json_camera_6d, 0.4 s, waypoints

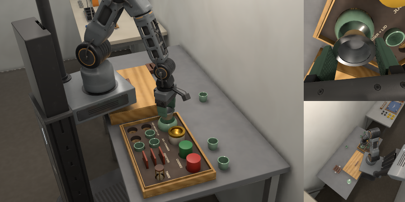R 62 33 1421, 7 83 55, -48 51 -71, 65. Base. Camera 1725, -7 -83 -55
{"arm": {"position": [0.062, 0.033, 1.421], "rotation": [0.874, 0.216, -0.435, -0.481, 0.510, -0.713], "gripper": 0.065}, "base": [0.000, 0.000, 0.000]}

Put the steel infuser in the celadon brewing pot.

{"arm": {"position": [0.063, 0.038, 1.424], "rotation": [0.876, 0.211, -0.434, -0.478, 0.507, -0.717], "gripper": 0.064}, "base": [0.001, 0.000, 0.000]}
